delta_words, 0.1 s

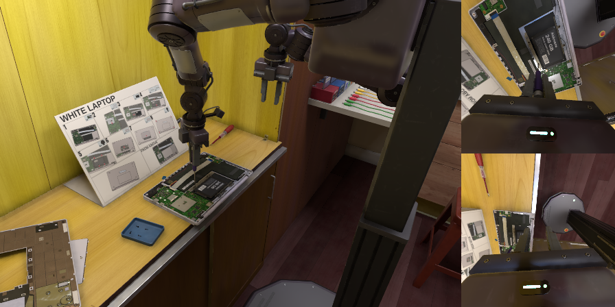R 149 454 1050, 0 100 1, 92 0 -38, 32. L -83 623 935, 0 100 0, 48 0 -88, 15. Base. Camera 1501, 3 54 84, 100 -5 0

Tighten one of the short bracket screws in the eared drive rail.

R near 1 tipaway 0 L right 1 near 1 ccw 24 close 15 B500500500
